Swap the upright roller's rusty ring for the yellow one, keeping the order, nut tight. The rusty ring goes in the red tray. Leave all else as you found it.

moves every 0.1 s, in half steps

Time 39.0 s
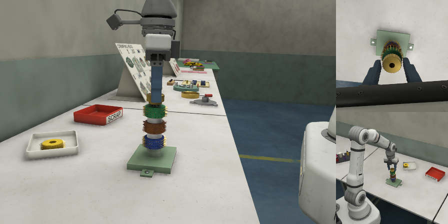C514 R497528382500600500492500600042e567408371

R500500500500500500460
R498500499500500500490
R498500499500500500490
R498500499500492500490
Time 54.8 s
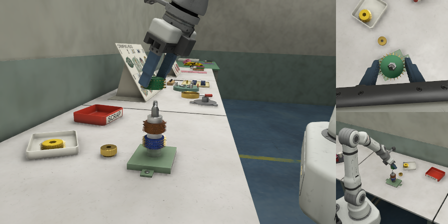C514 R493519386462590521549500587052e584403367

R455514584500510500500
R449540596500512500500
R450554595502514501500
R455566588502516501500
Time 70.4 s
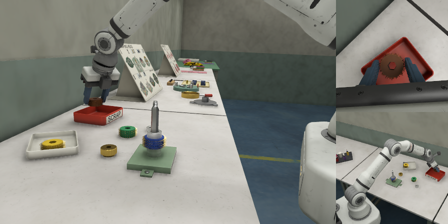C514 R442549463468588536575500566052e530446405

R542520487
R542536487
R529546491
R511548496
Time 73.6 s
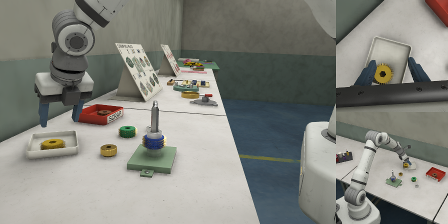C514 R437548395468588535574500567065e528436371

R492524444
R496520472
R498514489
R500510497
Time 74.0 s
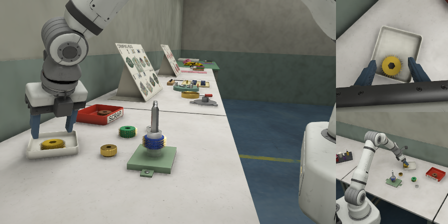C514 R436552389468588535574500568065e526438367

R500506500
R500504500
hold
hold
hold
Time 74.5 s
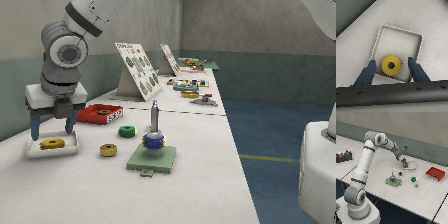C514 R436553389468588535574500568065e525439367

R500508497
R498516496
R498522496
R498522499
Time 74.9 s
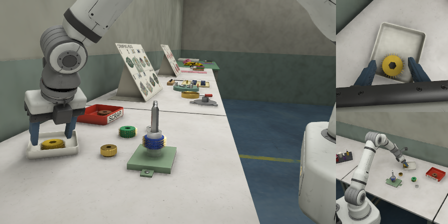C514 R436556388468588535574500568065e524441367

R502520501
R502514501
R500506500
R500502500
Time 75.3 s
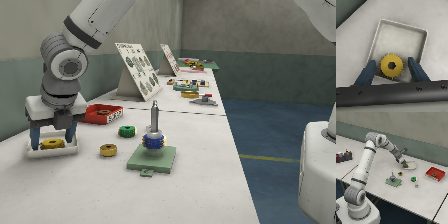C514 R436559388468588535574500568065e523442367

hold
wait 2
R500498500500500500496
hold
R500500500500500500496
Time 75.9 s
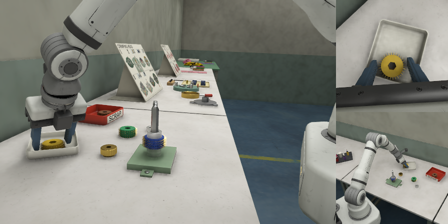C514 R436559388468588535574500568061e523442367

hold
R500500500500500500496
hold
R500498500500500500496
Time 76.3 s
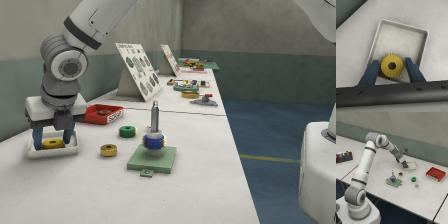C514 R436559388468588535574500568054e523442367

hold
R501500498500500500496
hold
R500492500
R500476500
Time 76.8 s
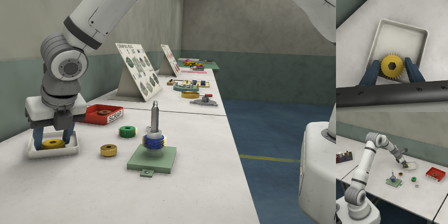C514 R436558388468588535574500568052e523442367

R504450501500498500500
R514422498500494500500
R532404497500490500500
R554404495500486500500
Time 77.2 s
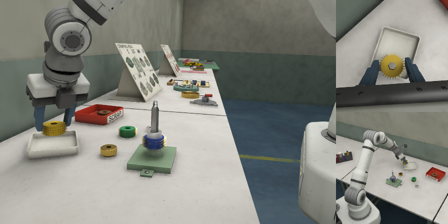C514 R439545388467588533571500570052e530433367

R575414493500484500500
R589426491501482498500
R599438491500482497500
R604448490498480499500
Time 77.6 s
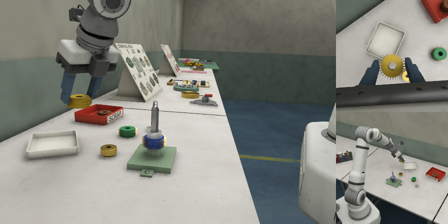C514 R456529386463588530562500578052e549417367

R607456490498480499500
R610462489500480500500
R613470489501482498500
R614480490501484498500
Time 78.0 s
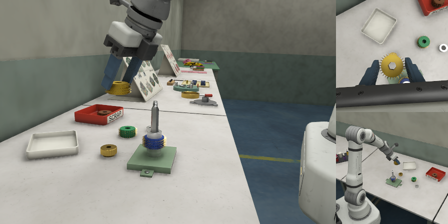C514 R478521384459588524551500586052e571406367

R602494491498486499500
R579510494498490499500
R550518497500494500500
R522520497
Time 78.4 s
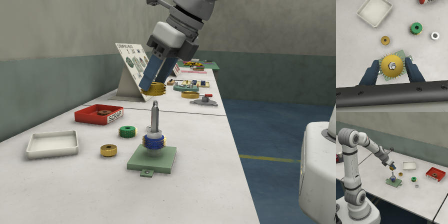C514 R494521383457588521544500590052e584403367

R507514498
hold
hold
hold
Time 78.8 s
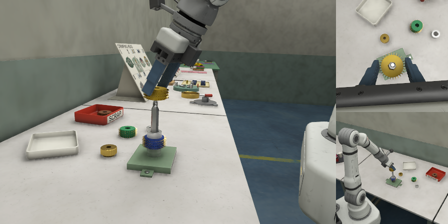C514 R495523382457588521544500590052e584403367

R499508502
R499518502
R499526502
R500530500
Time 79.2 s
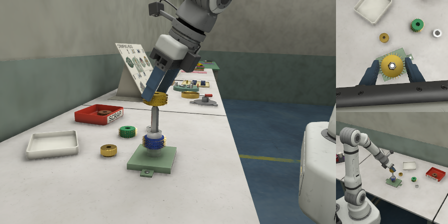C514 R495527383458588521544500590052e581403367

R500534500
R500536500
R499540502
R499542502
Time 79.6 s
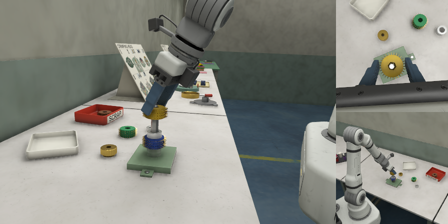C514 R495535382458588520544500590052e574405367

R500542500
R500538500
R500526500
R500516500
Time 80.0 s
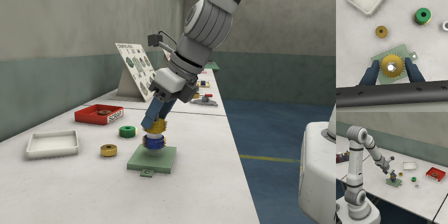C514 R495542382458588520544500590052e566408368

R500506500
hold
hold
R500504500500500500512
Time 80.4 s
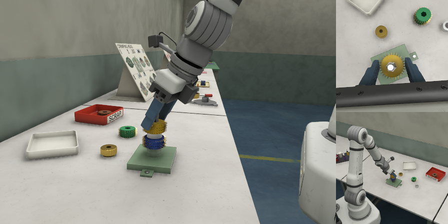C514 R495542382457588521544500590052e565408368

hold
hold
hold
R500496500
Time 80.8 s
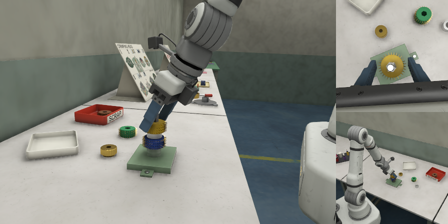C514 R495543382458588521544500590064e565409368

R500486500
R500474500
R500462500
R500454500
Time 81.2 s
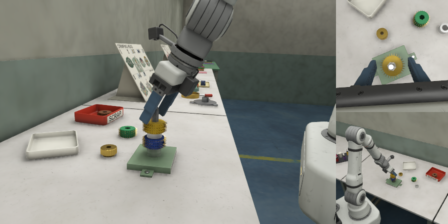C514 R495537382457588521544500590064e569407368

R500450500
R500448503501500498500
R499448512500502497500
R498452526498504499500
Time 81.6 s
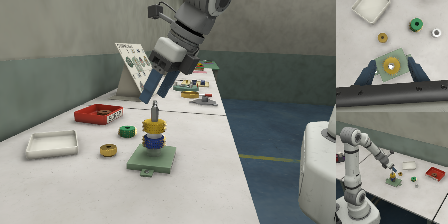C514 R495526384458588521545500590064e579404367

R496472559498510499500
R493494590498516499500
R490514607500522497500
R491526610501524498500
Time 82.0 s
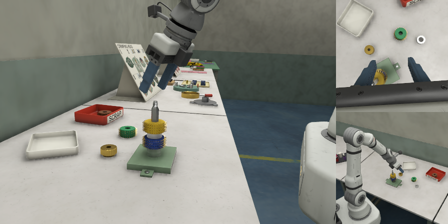C514 R493526402462589525555500584064e578404371

R492536608501524498500
R491544606498526499500
R492554601498526499500
R494562592501524498500
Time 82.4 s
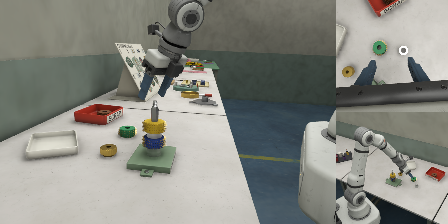C514 R492536423467590530568500573064e567409381

R494572578501522498500
R494576562500520500500
R497570540500514500500
R499556522500510500500
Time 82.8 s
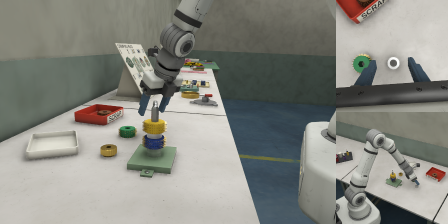C514 R492550434472590533577500564064e554418391

R500538507
R499522502
hold
hold
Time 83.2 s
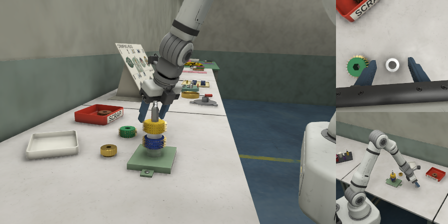C514 R492554435472590534578500563064e550421393

hold
hold
R500510500500500500496
R500520500
R500530500
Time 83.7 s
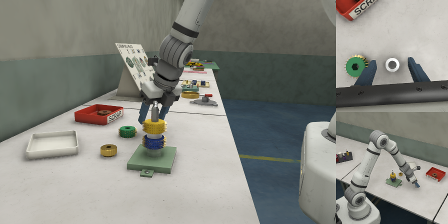C514 R492556435473590534578500563060e549422394

R500530500500500500496
R500524500
R500514500502500501496
hold
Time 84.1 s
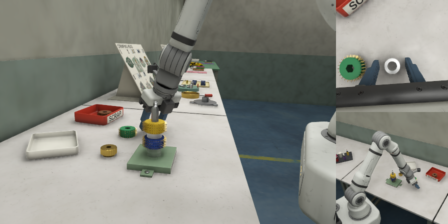C514 R491561435472590534578500563052e546425395

R501502498500500500496
hold
R500500500500500500495
R500498500
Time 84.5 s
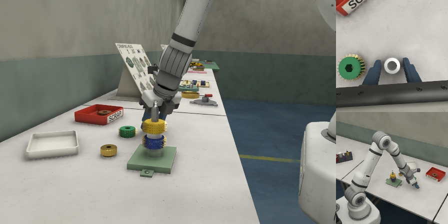C514 R492562435472590534578500563043e545425395

hold
hold
R500500500500500500460
R500500500500500500460
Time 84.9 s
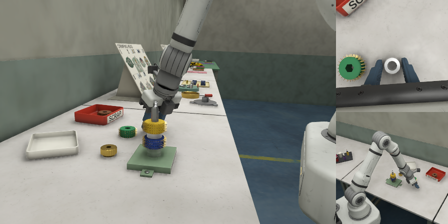C514 R492561435472590534578500563034e546425395

R500500500500500500466
hold
R500498500
R500486500
